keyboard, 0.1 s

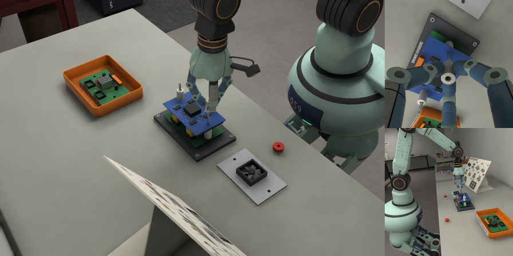R 36 598 688, -1 100 0, -81 -1 -58, 13, tips 0 -15 146, 12 6 146, -12 8 146. Base. Camera 732, 0 70 71, 100 0 0

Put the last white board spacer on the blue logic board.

> f5 x13
